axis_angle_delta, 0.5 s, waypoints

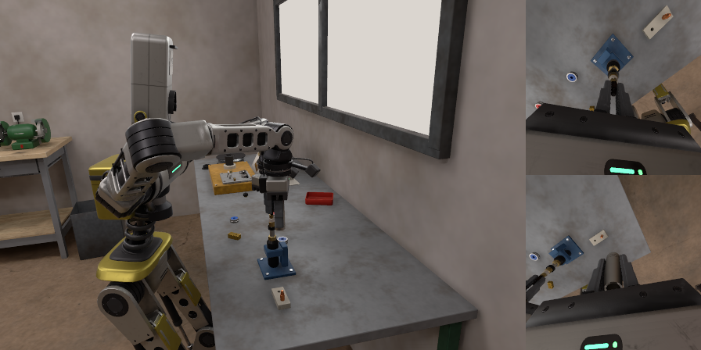R 438 -199 287, 0 0 -100, 0 -100 0, 24. L 392 39 215, 0 0 -100, -65 -76 0, 10. Base. Camera 504 -1006 662, -12 95 -30, 99 11 -5

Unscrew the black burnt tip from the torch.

right position: 0.0 0.0 0.1; gripper: 0.0
left position: 0.0 0.0 0.3; rotation: 0.00 0.00 1.00 62.7; gripper: 0.0
base: 0.0 0.0 0.0
